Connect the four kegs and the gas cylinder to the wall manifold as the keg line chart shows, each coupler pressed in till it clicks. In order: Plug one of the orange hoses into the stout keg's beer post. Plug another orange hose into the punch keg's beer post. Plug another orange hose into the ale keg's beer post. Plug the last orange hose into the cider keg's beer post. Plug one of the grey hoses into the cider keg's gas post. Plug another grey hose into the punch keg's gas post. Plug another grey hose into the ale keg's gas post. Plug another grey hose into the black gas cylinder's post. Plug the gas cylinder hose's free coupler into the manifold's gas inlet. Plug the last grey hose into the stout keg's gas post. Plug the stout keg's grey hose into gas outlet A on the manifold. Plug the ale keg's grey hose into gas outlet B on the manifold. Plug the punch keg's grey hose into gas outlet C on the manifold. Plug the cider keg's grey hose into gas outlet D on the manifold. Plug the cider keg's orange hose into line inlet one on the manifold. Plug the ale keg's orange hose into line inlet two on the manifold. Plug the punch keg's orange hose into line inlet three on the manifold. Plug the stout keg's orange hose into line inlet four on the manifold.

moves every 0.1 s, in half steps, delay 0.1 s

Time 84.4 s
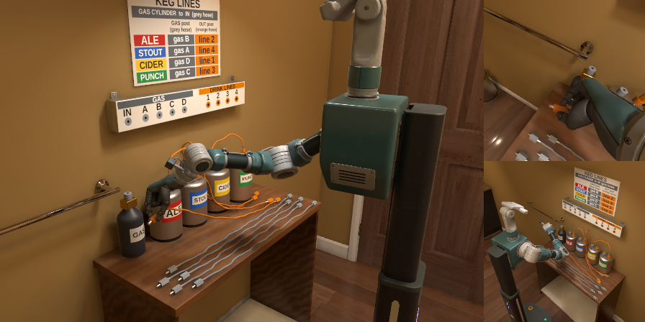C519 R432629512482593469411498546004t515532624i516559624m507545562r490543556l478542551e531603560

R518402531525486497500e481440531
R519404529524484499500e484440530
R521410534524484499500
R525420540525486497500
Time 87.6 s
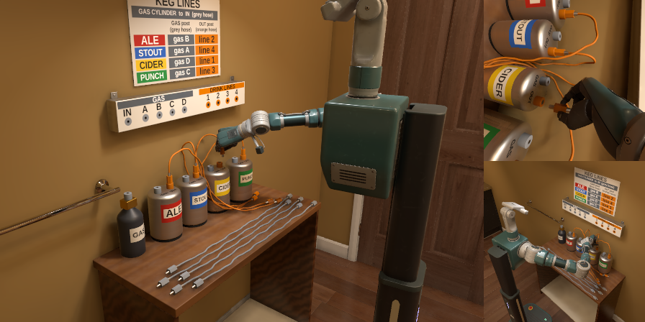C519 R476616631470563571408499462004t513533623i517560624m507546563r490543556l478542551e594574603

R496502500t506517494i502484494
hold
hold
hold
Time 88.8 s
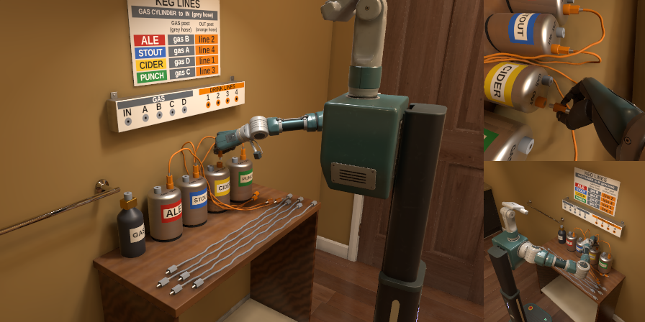C519 R474619632468559574408498462006t515532624i516560625m507545562r489543555l478542550e593576602

R500508494509500506500
hold
hold
hold
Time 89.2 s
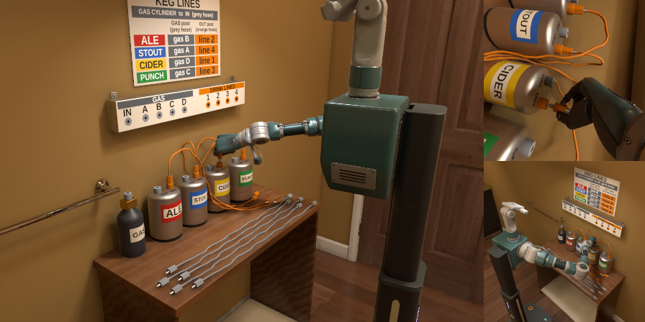C519 R474621631466555577408497462006t515532624i517560625m507545562r489543555l478542550e594580601

hold
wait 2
R501496498
hold
hold
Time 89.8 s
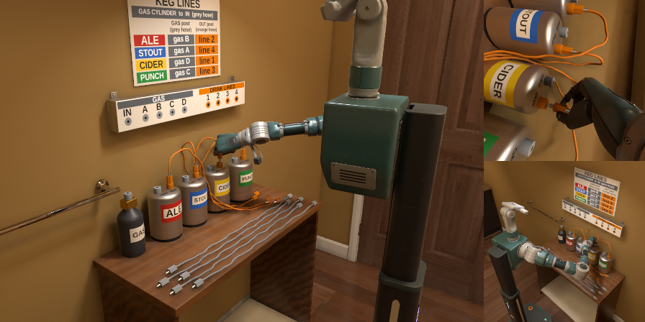C519 R474620632466555577408497462006t515532624i517560625m507545562r489543555l478542550e594579601

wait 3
R501504496500500504500
R501508496500500506500
R501510496
R501510498
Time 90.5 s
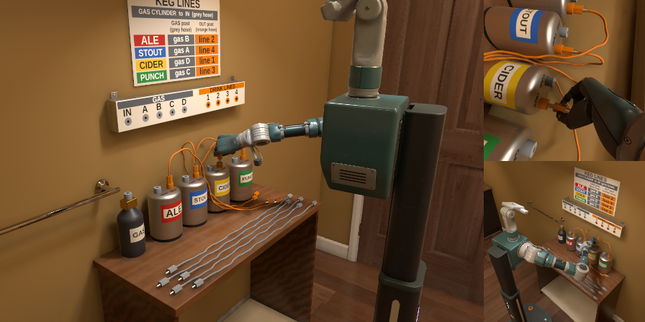C519 R474622632465554577408494462006t515532624i517560625m507545562r489543555l478542550e594581601

R501510498
R503510499
R503510497
R503512497t506523491i503480492
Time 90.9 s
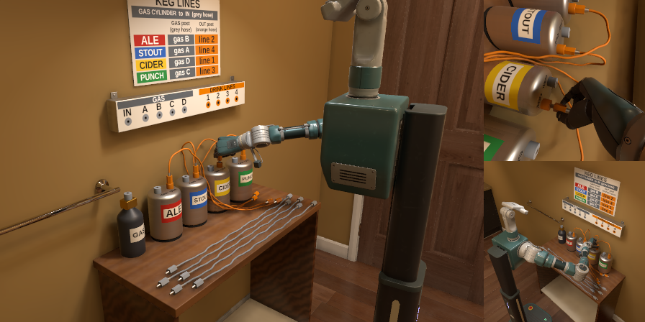C519 R474623632464554577408494462005t515532624i516560625m507545562r489543555l478542550e594582601

R503510499t506527489i504476490
Rt507530486i505472487
Rt507534484i506469484
Rt507537481i507466481
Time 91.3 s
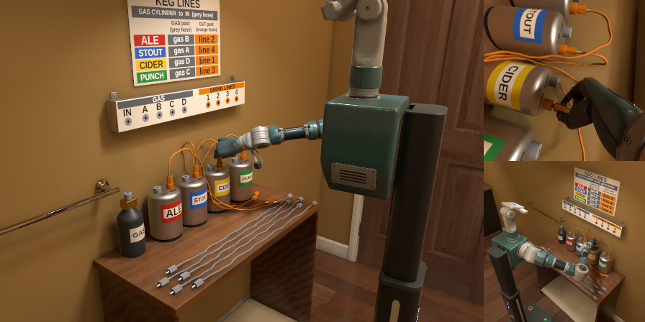C519 R474624632464554577408494462005t515533624i516560625m507545562r489543555l478542550e594582600

Rt508538479i508464479
hold
R499504497t508537480
R501508498
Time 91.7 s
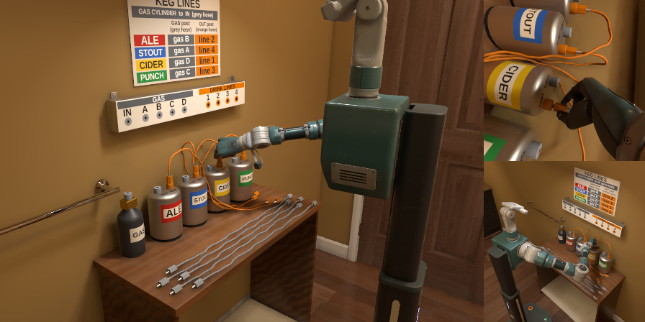C519 R474624632465554577408494462004t515534623i516560625m507545562r489543555l478542550e594582600

R503514497
R505518498
R504522500
R506526500
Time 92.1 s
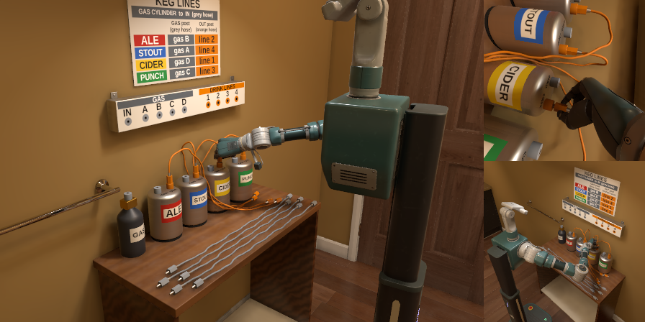C519 R474625632464553577408493461004t514534623i516560625m507545562r489543555l478542550e594583600

R508528501
hold
hold
R506518500
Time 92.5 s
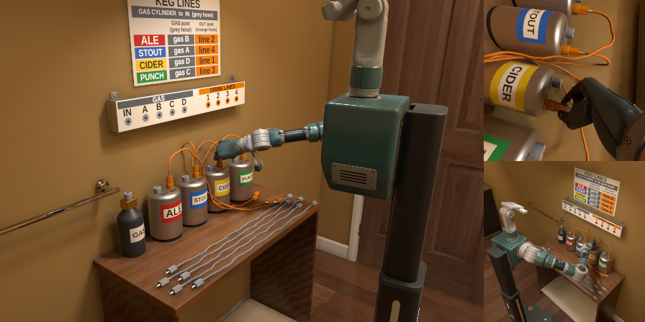C519 R474626632464553577408493461003t513535623i515561625m507545563r489543555l478542550e594584600

hold
hold
hold
hold
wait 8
